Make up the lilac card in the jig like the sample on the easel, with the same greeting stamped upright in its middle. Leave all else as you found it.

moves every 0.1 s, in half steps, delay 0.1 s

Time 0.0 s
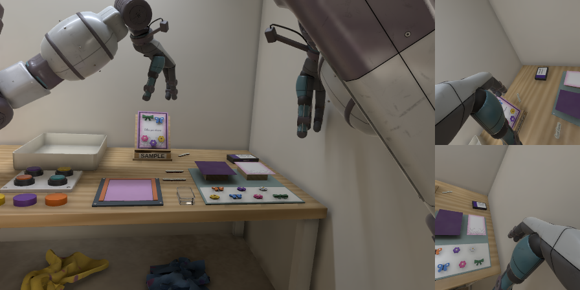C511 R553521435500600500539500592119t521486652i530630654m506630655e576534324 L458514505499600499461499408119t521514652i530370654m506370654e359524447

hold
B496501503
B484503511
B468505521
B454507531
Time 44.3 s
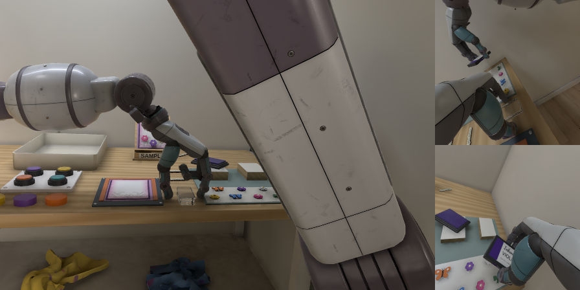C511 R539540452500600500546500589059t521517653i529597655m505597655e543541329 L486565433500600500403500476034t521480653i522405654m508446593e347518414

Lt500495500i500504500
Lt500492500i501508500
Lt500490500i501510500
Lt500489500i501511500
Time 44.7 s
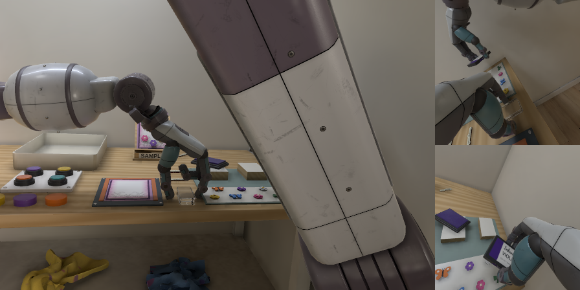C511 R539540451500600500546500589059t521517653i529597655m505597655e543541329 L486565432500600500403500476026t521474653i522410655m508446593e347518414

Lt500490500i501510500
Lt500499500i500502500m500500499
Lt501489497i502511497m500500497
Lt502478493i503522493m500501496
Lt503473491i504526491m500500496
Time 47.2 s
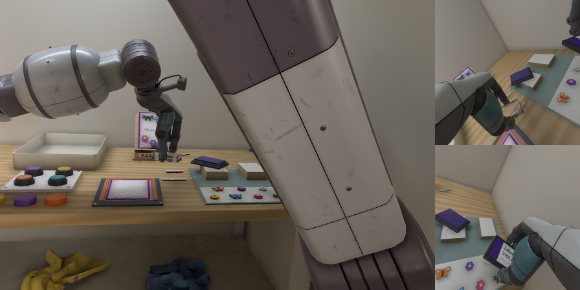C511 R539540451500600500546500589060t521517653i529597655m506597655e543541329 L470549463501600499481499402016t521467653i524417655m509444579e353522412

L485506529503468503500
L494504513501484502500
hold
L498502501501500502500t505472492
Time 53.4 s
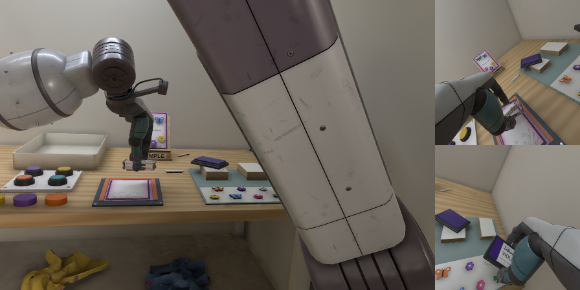C511 R539540451499600500546500589060t521517653i529597655m506597655e543541329 L456551443501600501498501400016t523467653i524417655m509444579e344530402

L490506491
L497504499
L498502501498498501500
hold
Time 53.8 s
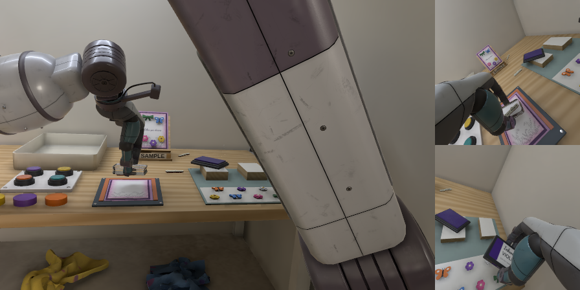C511 R539540451499600500546500589060t521517653i529597655m506597655e543541329 L452553439500600501501501400016t523467653i524417655m509444579e341531399

L500500500
hold
hold
hold
L500522500
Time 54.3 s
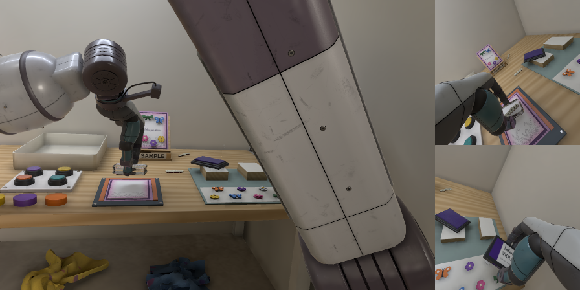C511 R539540452499600500546500589060t521517653i529597655m506597655e543541329 L452553439500600500501500400016t523467653i524417655m509444579e342531399

L502540499
L499546498
L500534500
L500528500
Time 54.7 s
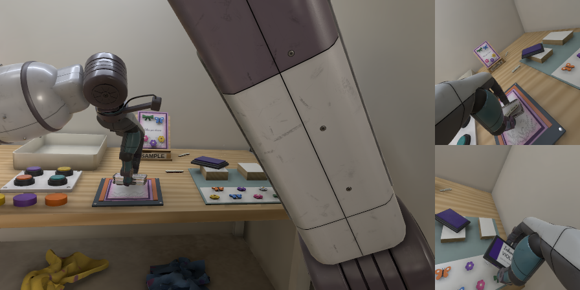C511 R539540452499600500546500589060t521517653i529597655m506597655e543541329 L452560439500600500501500400016t523467653i524417655m509444579e341532397

L500520500e495500498
L500514500
hold
hold
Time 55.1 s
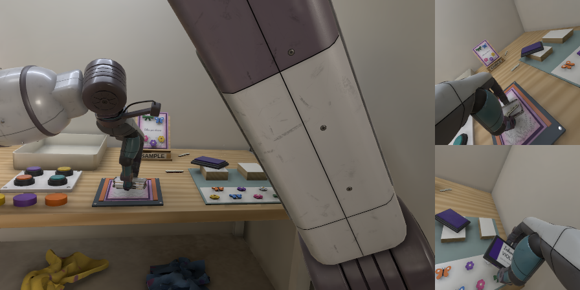C511 R539540451500600500546500589060t521517653i529597655m506597655e543541329 L452561439501600501501501400016t523467653i524418655m509444579e340533396

hold
hold
L500494500
L502474499500504500500
L515456499500516500500
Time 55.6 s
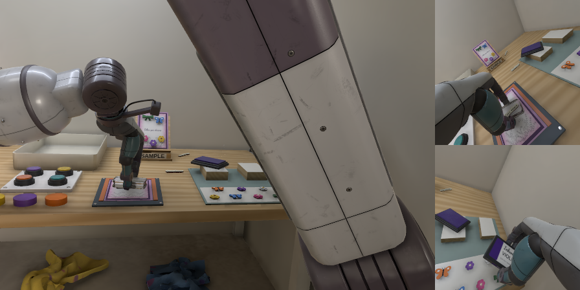C511 R539540451499600500546500589060t521517653i529597655m506597655e543541329 L453561439500600500501500400016t523467653i524417655m509444579e340533397

L528446496501534502500
L547446489500552500500e499462543
L559452487500566500500e496454546
L565464487500574500500e495454544
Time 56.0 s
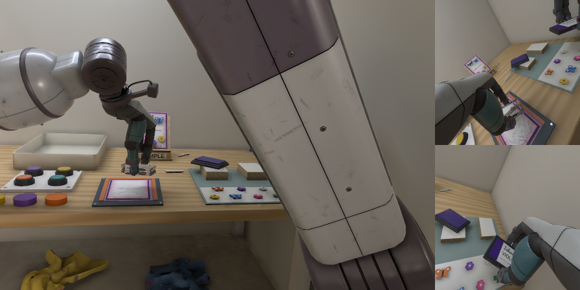C511 R539540451500600500546500589060t521517653i529597655m506597655e543542329 L461550438499600501469501405016t523467653i524417655m509444579e340526405

L569476486499576498500e499458539
L567492486497576499500
L567506486497576499500
L567520486499576498500
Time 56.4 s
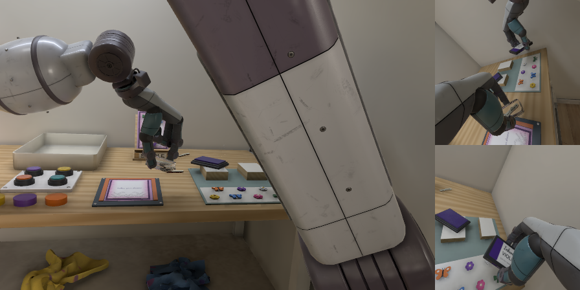C511 R539540451500600500546500589060t521517653i529597655m506597655e543541329 L473547435499600501429500429016t523467653i524417655m509444579e341520411

L565534487499574496500
L556548490499562496500
L540560494497546497500
L522562496497524499500e511504500
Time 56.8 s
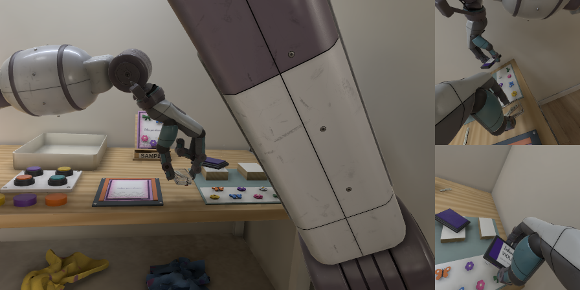C511 R539540452500600500546500589060t521517653i529597655m506597655e543541329 L485555433499600501405500469016t523467653i524417655m509444579e346515416

L508552497499510498500t503479494i502522493
L501528497t501493498i500508498
L499512498t500501500i501500500
Li501499500
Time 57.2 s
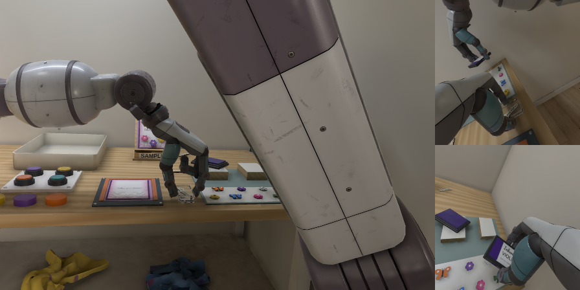C511 R539540452500600500546500589060t521517653i529597655m506597655e543541329 L486563432500600501403500476018t523469653i523417655m509444579e347516416

Li501499500
Lt500500499i500499500
Lt500502500i500498500
Lt500506500i499494500m500501504
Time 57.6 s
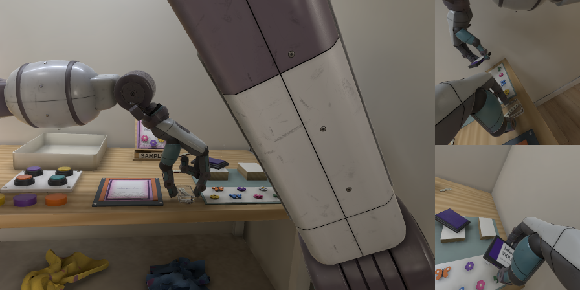C511 R539540452499600500546500589060t521517653i529597655m506597655e543541329 L487563432500600501403500476021t523470653i524414655m509444579e347516416

Lt499509500i498491499m500500507
Lt499507500i498493500m500500507
Lm500500507
Lt499501500m500501506
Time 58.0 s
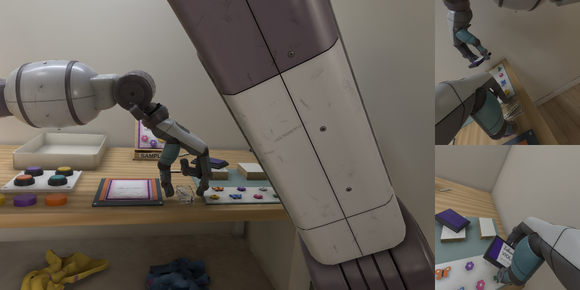C511 R539540451499600500546500589060t521517653i529597655m506597655e543541329 L487563432500600501403500476032t522478653i522406655m509444586e347516416

Lm500501505
Lm500501503
Lm500500502
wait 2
R480506522499500498500 L500474500
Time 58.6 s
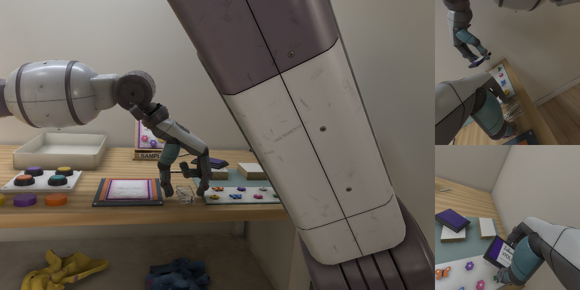C511 R539540451499600500546500589060t521517653i529597655m506597655e543541329 L487563432500600501403500476033t521479653i522406655m509446592e347516416

R459512545496500495500 L496446501500498500500t500501500i500499499
R435518573495500491500 L475426507500494500500t500505500i499495499
R421524588494500489500 L446430509498490501500t500508500i499492500
R413526593496500489500e448490591 L413444517500484500500t500510500i500490500
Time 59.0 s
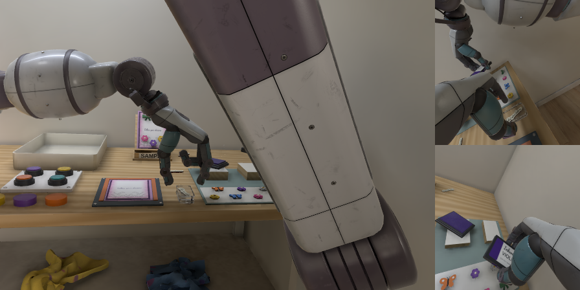C511 R532542459502600498546501589060t521517653i529597655m506597655e539541338 L485555433500600501403500474035t521480653i522404654m509446593e346513417

R416522590497500491500 L390462519500480500500t500511500i500489500
R432518571497500492500 L376474522498476501500t500512500i500489500e386468467
R451512552498500494500 L375476520498476501500t500512500i500489500e385464463
R475508526501500496500 L376478522500476500500t500509500i500492500e387460458
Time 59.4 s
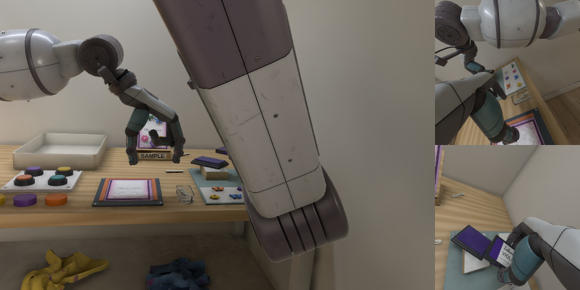C511 R516547477509599494546501589060t521517653i529597655m506597655e528539355 L465545436500600501408500462055t521493653i521390654m509446593e327508413

R493504509 L378480521500476500500
L378476521500476500500
L378476521498478501500
R498500501 L380480520499478503500
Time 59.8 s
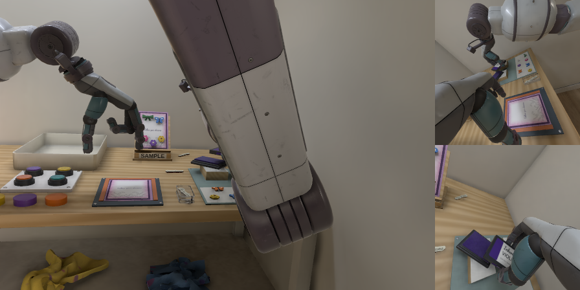C511 R513548480511599494546500589060t521517653i529597655m506597655e526539359 L440541441501600501416501446068t521502653i521382654m509446593e304499404

L387482522499478503500
L410486516500482500500e434446454
L438488512500488500500
L468496505
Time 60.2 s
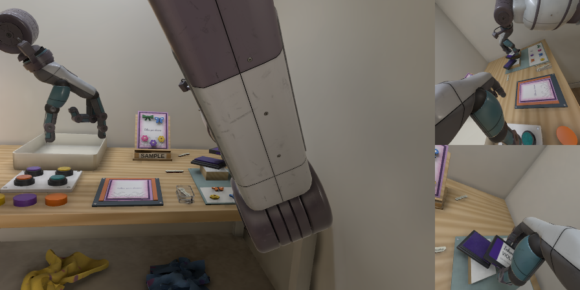C511 R513548480510599494546500589060t521517653i529597655m506597655e525539359 L415537445501600501425501434068t521502653i521382654m509446593e285486391

L487500505
hold
L500500500500498500500
R500500500
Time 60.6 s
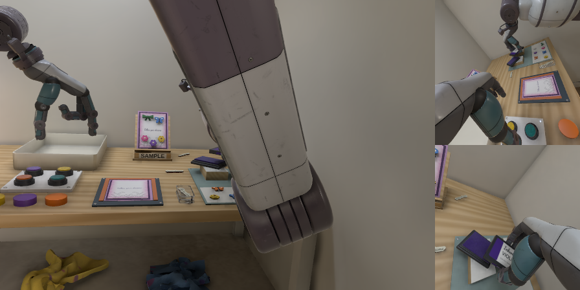C511 R513548480510599494546500589060t521517653i529597655m506597655e525539359 L413536446500600500426501433068t521502653i521382654m509446593e284485390

hold
hold
hold
R477506513 L501500502
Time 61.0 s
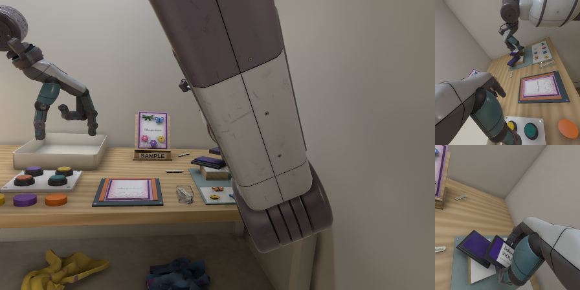C511 R513548480510599494546500589060t521517653i529597655m506597655e525539359 L413536446500600500427501432068t521502653i521382654m509446593e284485390

R452510526
R431516538500502500500
R431522538
R452530526
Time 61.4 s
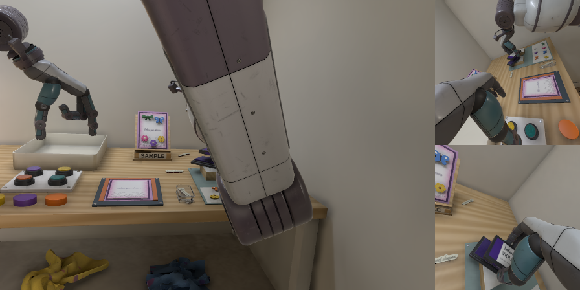C511 R503550486510599494547500588060t521517653i529597655m506597655e520539363 L413536446500600500427501432068t521502653i521382654m509446593e284485390

R480532509
R500528500
R501524497
R500520500
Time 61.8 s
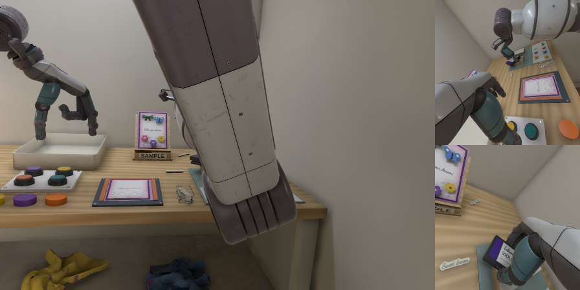C511 R499556488510599494547500588059t521517653i529597655m506597654e515540365 L413536446500600500427501432068t521502653i521382654m509446593e284485390

R499522498
R500522500
Rt503533494
Rt503534493i500480496m500486497
hold
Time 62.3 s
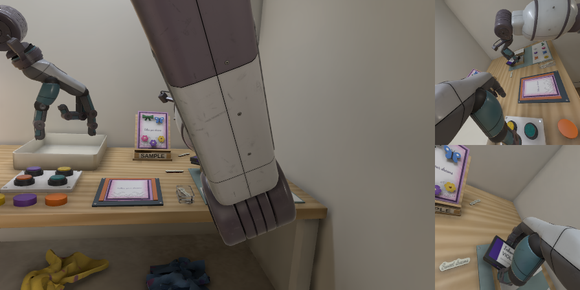C511 R499556488511599495547499588059t521516653i529596654m505596654e514540364 L413536445501600500427501432068t521502653i521382654m509446593e284485390

hold
R501526497t503536492i500479496
R501530497t503537492e505504492
hold
hold
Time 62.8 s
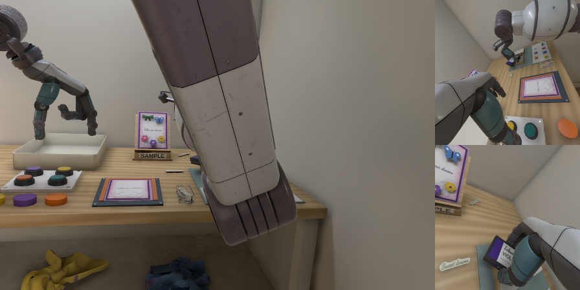C511 R499557488511599495547499588059t520517653i529596654m505596654e515540364 L412536445501600501427501432068t521502653i521382654m509446593e284485390

hold
hold
R501514497
R501498497t503536493
R502484499
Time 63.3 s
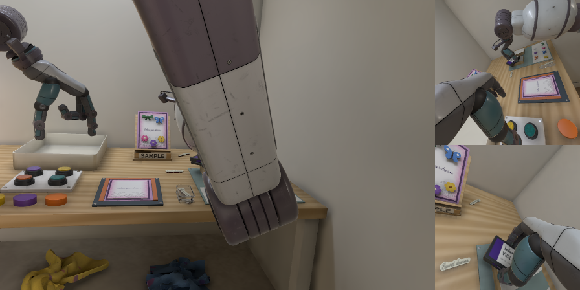C511 R499556488511599495547500588059t521517653i529596654m505597654e515540364 L413537445500600500427501432068t521502653i521382654m509446593e284486390

R500474500
R500474500t503533494i500482497m501487498
Rt503532494
hold
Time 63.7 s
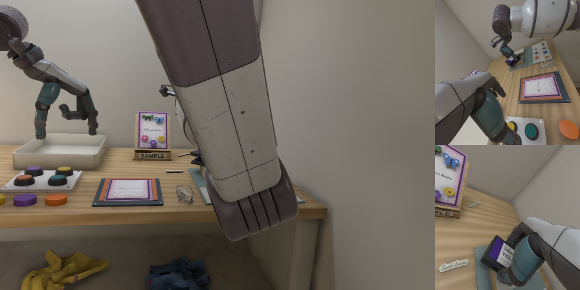C511 R499552488510599495547500588060t521516653i529596654m506597655e515539366 L413536446501600501427501432068t521502653i521382654m509446593e284485390

hold
hold
hold
R501510497t503541491i500476496m500484496
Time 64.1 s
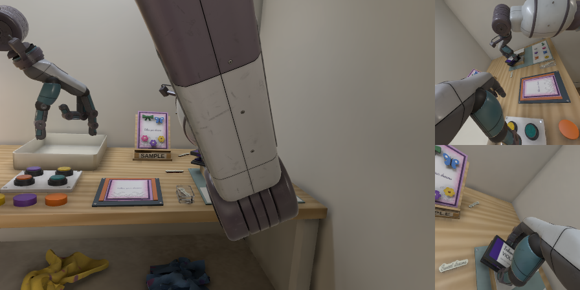C511 R499552488510599494547500588060t521516653i529596654m506597655e515539366 L413536446500600500427501432068t521502653i521382654m509446593e284485390

R501518497t503543490i500475495m500483496
R502522499i500474495
R502518499t503543489
R500518500
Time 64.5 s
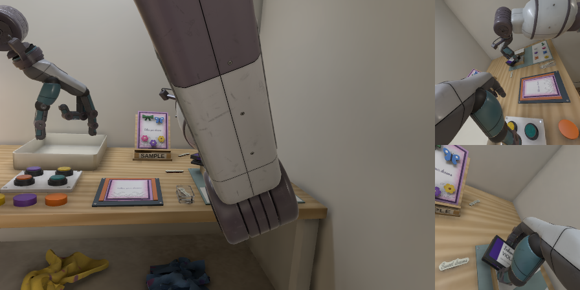C511 R500555488510599494547500588059t521517653i529596655m505597655e515539365 L413536446500600500427501432068t521502653i521382654m509446593e284485390

R499518498
R500518500
R500524500
R500530500
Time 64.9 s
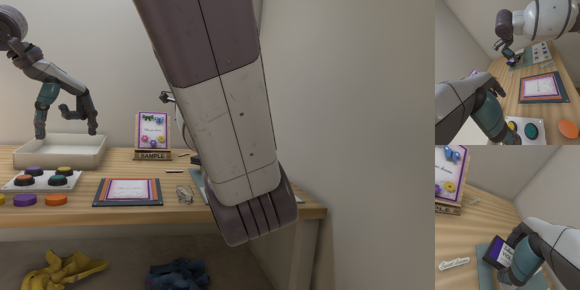C511 R500557488511599495547499588059t521517653i529596655m505597655e515540364 L413536445501600501427501432068t521502653i521382654m509446593e284485390

R500534500
R502536499
hold
hold
hold
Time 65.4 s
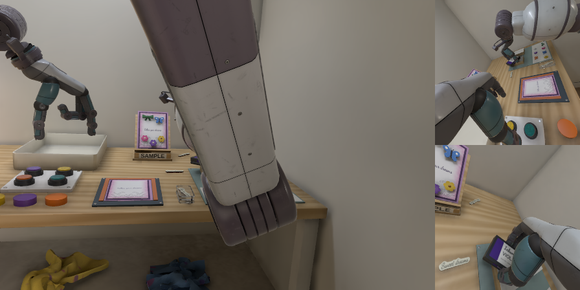C511 R499557488510599495547500588059t520517653i529596654m505596655e515540364 L412536445501600501427501432068t521502653i521382654m509446593e284485390

hold
R500510500
R504484505498496501500
R520466533500482500500e526472525
R541452566500468500500e543448542
R558462594500454500500
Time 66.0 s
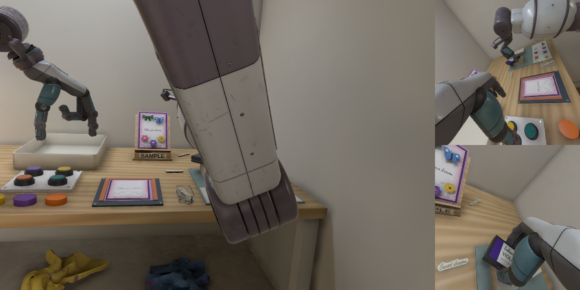C511 R501554490510599494543500590059t521517653i530596655m505597655e516538366 L413536446500600500427501432068t521502653i521382654m509446593e284486390

R568482611500444500500
R573502620501438502500
R575512618503440501500
R565518602503448503500
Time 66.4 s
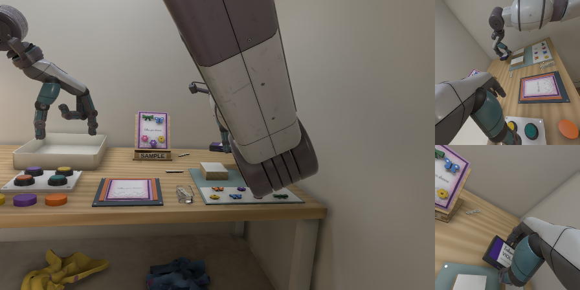C511 R513550511513599497508502600059t520517653i530596655m505597655e525523379 L413536446500600501427501432068t521502653i521382654m509446593e284485390

R555522588503456501500
R545528577504460501500
R536546557504470501500
R522562537503480501500
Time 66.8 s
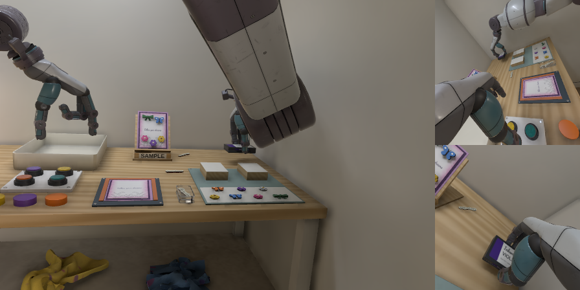C511 R526555532512599502472502596059t520517653i530596655m505597655e523503396 L413536446500600501427501432068t521502653i521382654m509446593e284485390

R512564517
R502546506t503531494i500482496m501488497
R502526499t501509499i500495499m500496499
Rt500500499i500501500m500501500
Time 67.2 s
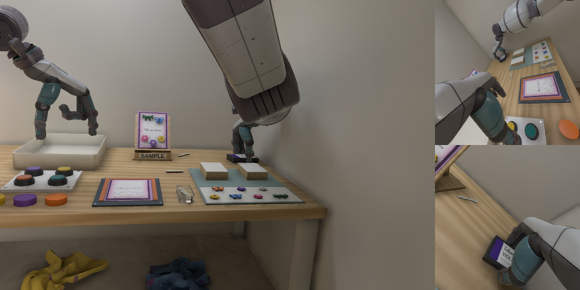C511 R528564536511599504466500594059t521516653i530596654m505597655e520500399 L413536446500600501427501432068t521502653i521382654m509446593e284485390

Rt499500500i500501501
Rt500501500i500501501m500501500
Rt500501500i500502501m500502500
Rt500499500i500506500m500504500
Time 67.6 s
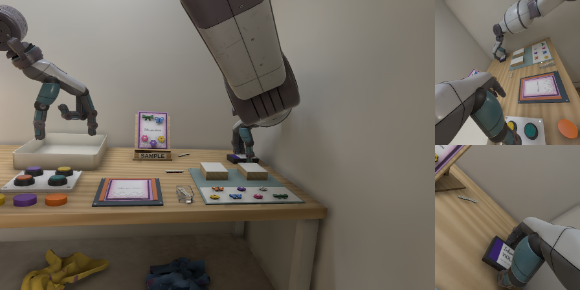C511 R528564536511599505466499594063t520513653i529596654m505598655e520500399 L413536445501600501427501432068t521502653i521382654m509446593e284485390

Rt501496500i500511500m500506500
Rt501494501i501516501m500508500
Rt502492501i501519501m500507500
Ri501520500
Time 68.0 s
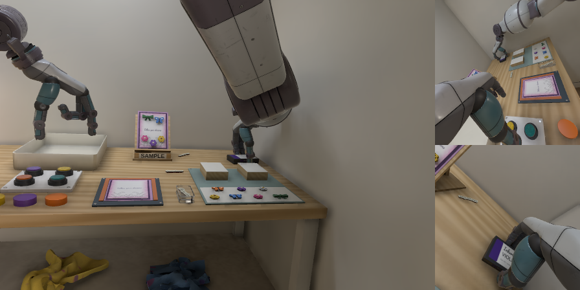C511 R528564536511599505466499594071t521510653i529599654m505604655e520500399 L413536445501600501427501432068t521502653i521382654m509446593e284485390

Rt501500500i501516499
R500516500t500502500i500503499
R499496498i500496500
R500472500i500494500
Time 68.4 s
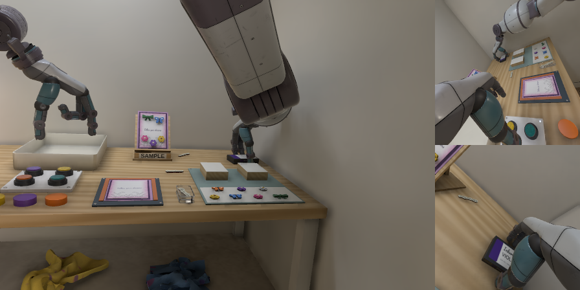C511 R528564536511599504466500594087t521505653i530617654m505608655e520500399 L412536445501600500427501432068t521502653i521382654m509446593e284485390

R501444502i500493501
R501428502t500503500i500498501m500499500
R499438498t501508500i500496500m501497499
R499456498t501500500i500500499m501500500
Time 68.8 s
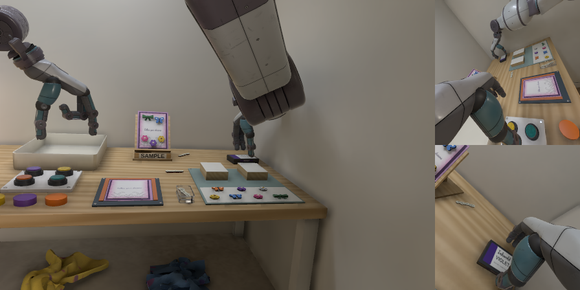C511 R528555536512599504467501594081t521508653i530610655m505608655e523500398 L413536446500600500427501432068t521502653i521382654m509446593e284485390

R500478500t500498500i500499500m500501500
hold
Ri500499500
hold
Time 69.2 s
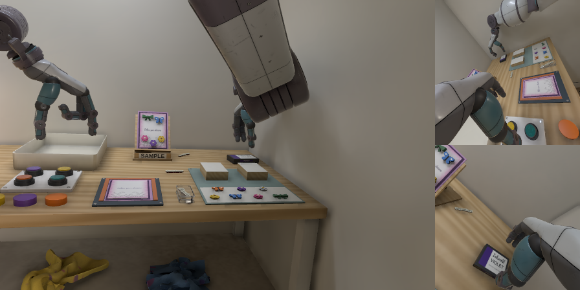C511 R528549536512599503467501594079t522509653i530609655m506608655e524498398 L413536446501600500427501432068t521502653i521382654m509446593e284485390

hold
Li500499500
Lt500503500i500496500
Lt500507500i500492499
Lt500510499i500491498
Lt500508499i500493499
